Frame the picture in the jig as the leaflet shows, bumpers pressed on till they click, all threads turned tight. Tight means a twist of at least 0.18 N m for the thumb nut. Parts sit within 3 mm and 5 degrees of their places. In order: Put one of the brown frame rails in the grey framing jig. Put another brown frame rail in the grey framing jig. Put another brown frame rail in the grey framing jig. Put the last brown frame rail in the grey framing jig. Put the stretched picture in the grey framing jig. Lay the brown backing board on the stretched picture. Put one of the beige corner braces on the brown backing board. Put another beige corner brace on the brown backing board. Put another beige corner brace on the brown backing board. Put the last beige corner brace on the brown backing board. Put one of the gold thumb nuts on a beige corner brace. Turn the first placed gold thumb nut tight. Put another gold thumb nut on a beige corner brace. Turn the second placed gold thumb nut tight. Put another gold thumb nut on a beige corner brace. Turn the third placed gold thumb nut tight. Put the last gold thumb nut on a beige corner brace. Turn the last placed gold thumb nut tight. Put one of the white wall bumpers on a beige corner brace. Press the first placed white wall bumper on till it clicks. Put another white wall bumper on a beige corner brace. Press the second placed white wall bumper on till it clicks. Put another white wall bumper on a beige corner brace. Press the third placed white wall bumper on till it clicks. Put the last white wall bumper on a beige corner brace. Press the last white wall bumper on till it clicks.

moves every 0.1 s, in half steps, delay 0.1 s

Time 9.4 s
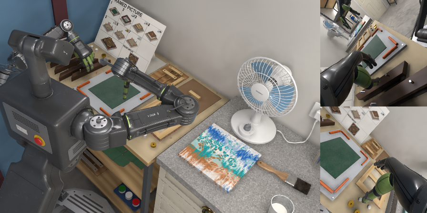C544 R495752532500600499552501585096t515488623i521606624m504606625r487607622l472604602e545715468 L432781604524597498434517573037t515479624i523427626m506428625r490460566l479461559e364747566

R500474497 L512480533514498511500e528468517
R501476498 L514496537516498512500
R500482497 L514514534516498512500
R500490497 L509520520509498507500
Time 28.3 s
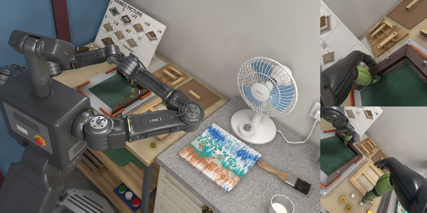C544 R502746527500600499552501585096t515488623i521606624m504606625r487607622l472604602e548713458 L491788594500600499427500431021t516470625i524434625m506435625r490457556l478458551e398752563

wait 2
Lt500490497i499504499m500506498
L498496499t500501500i500501500m500501500
Lt500502500i500498500m500498500
L498496499t500504500i500496500m500496500
L498496499t500510500i500490500m500490500r500501502l500501501
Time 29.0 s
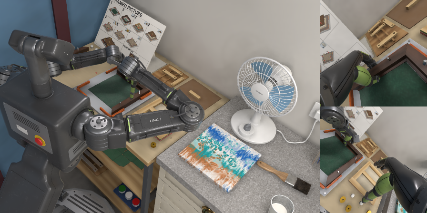C544 R502746527500600499552501585096t515488623i521606624m504606625r487607622l472604602e548713458 L491788594500600499427500432024t516472625i524433625m506433625r490457556l478458551e398752562

Lt499510499i500492500m500493500r500500504l500501504
Lt499506499i500497500r500501505l500501503
Lt499501500r500503505l501501505
Lt500499500r500503504e497486508
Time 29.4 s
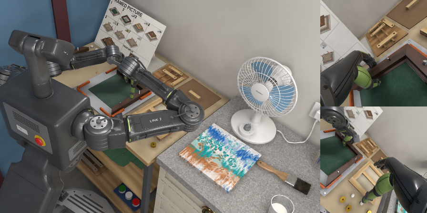C544 R502746527500600499552501585096t515488623i521606624m504606625r487607622l472604602e548713458 L491788594500600499427500432042t515482624i524424625m506425625r490457560l478460554e398752562

Lt500499500r500502503l501501504e492468517
Lr500500502l500500502e490456523
Lr500500502e493452522
Ll500500501e495452519
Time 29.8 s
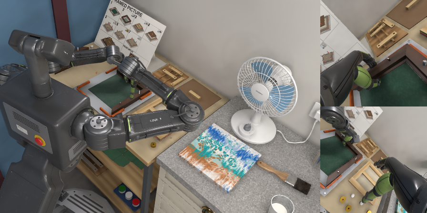C544 R502747527500600499552501585096t515488623i521606624m504606625r487607622l472604602e548713458 L491788594500600500427500432041t515481624i524425625m506425625r490460564l479461559e396744567

L498496499r500499501e496446518
Le499448514
Le501450511
Le505448509
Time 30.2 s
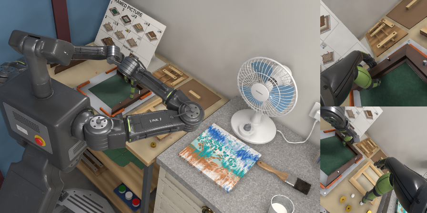C544 R502746527500600499552501585096t515488623i521606624m504606625r487607622l472604602e548713458 L491788594500600500427500432040t515481624i524425625m506425625r490460566l479461560e396733570

Le503460505
hold
hold
hold
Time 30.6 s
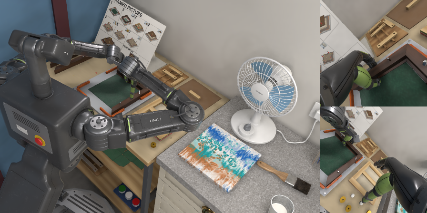C544 R502746527500600499552501585096t515488623i521606624m504606625r487607622l472604602e548713458 L491788594500600500427500432040t515481624i524425625m506425625r490459566l479461560e396727571

L498482499
L496462499
L488442503500496500500e491470505
L475432509502488501500t500499500e482460506
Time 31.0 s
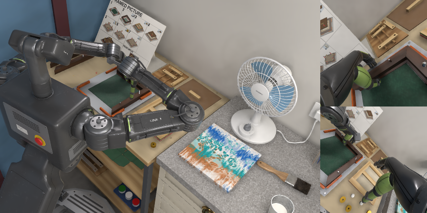C544 R502746527500600499552501585096t515488623i521606624m504606625r487607622l472604602e548713458 L490783594500600500427500431040t515481624i524425625m506425625r490459566l479461560e395724571

L456432516502474501500t500494499i499503499m500503499l500500499e474462507
L435444525502462504500t500499500i499500500m500501500l501500500e464468507
L414462531502454504500t500494499i500503500m500503499r500500499l500500499e459474506
L403476535503448505500t500502501i500500501m500500501r500500501l500500501e455482505
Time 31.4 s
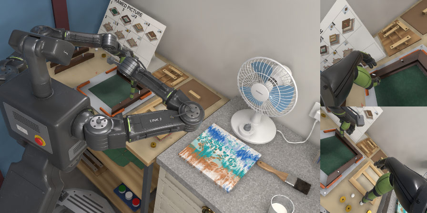C544 R502747527500600499552501585096t515488623i521606624m504606625r487607622l472604602e548713458 L482771598499600501441500420036t515477624i523427625m506427625r490459566l479461559e390718573

L396486540502442507500r500500501e459490503
L399490540499442507500e463492501
L399496540499442507500t500501500e469494501
L399500540501442508500e470494499
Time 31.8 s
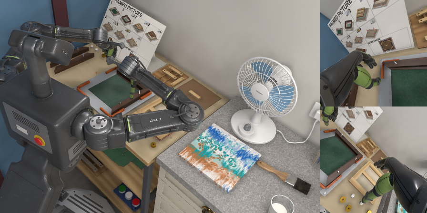C544 R502746527500600499552501585096t515488623i521606624m504606625r487607622l472604602e548713458 L461768606495600501478499403037t515479625i523427626m506427626r490459566l478461560e380715574

L399506540501444508500e473498499
L396510540499444507500
L398512539499442507500
L401518538497444508500
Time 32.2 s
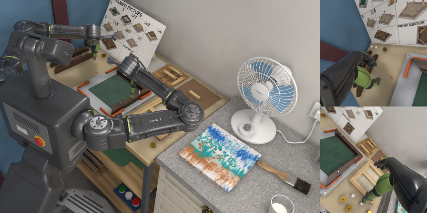C544 R502746527500600499552501585096t515488623i521606624m504606625r487607622l472604602e548713458 L436769617490599497526500403037t515479625i523427626m506427626r490459566l478461560e372715573

L403524538497446508500
L410528536498450506500e494512501
L428532527499460504500e497512500
L448534517499470504500e503516500
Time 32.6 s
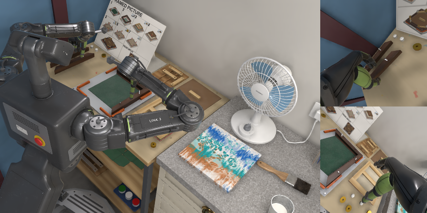C544 R502746527500600499552501585096t515488623i521606624m504606625r487607622l472604602e548713458 L416775625488599490561499421037t515479625i523427626m506427626r490459566l478461560e369718573

R500500497 L471530510499484502500
L489522504500494500500
L498510499
hold
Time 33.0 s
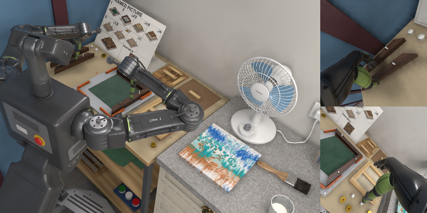C544 R502747527500600499552501585096t515488623i521606624m504606625r487607622l472604602e548713458 L411781627488599488569499428037t515479625i523427626m506427626r490459566l478461560e369721573

hold
hold
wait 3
L501498496
hold
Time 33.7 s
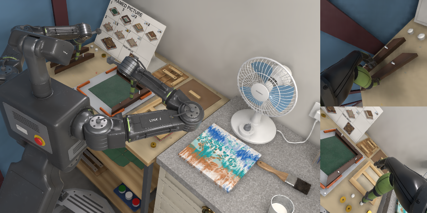C544 R502747527500600499552501585096t515488623i521606624m504606625r487607622l472604602e548713458 L411781627488599488569500427037t515479625i523427626m506427626r490459566l478461560e369721573

hold
hold
L498508499
L497518498499498502500
